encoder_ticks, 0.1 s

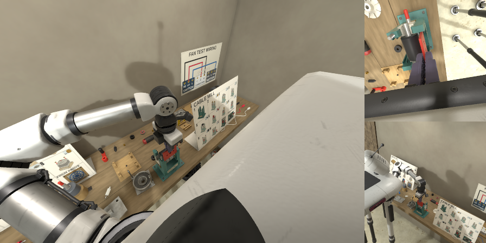R joints -32 105 71 137 66 92 -18, 473 -197 196, 0 0 -100, -100 -1 0, 4. Torso joints 662. Base. Camera 232 -54 608, 54 -48 -69, -66 -75 0
1686,3237,2857,3604,2803,3096,1842,4,662,0,0,2048

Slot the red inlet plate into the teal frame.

1686,3226,2889,3620,2834,3079,1836,0,662,0,0,2048
